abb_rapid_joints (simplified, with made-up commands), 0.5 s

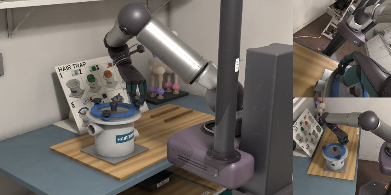R joints -37 51 -59 84 30 105 157, 456 5 199, -1 0 -100, -100 6 1, 21, tips 15 28 124, 24 63 125, 6 65 125, -11 43 56, -22 41 51. Torso joints 730. Base. Camera -712 1014 685, 71 -64 -29, -67 -74 0
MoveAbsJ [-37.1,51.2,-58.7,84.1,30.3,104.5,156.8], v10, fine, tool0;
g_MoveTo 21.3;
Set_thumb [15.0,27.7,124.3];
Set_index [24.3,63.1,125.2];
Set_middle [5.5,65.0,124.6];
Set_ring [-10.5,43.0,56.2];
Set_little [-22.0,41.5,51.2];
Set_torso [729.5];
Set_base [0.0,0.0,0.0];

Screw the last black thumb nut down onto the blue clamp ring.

MoveAbsJ [-49.6,43.7,-55.6,93.3,6.8,84.4,126.0], v100, fine, tool0;
g_MoveTo 35.7;
Set_thumb [14.8,20.6,124.8];
Set_index [24.5,71.7,125.4];
Set_middle [5.5,70.8,124.6];
Set_ring [-10.5,43.0,59.2];
Set_little [-22.0,40.5,55.2];
Set_base [0.0,0.1,0.0];
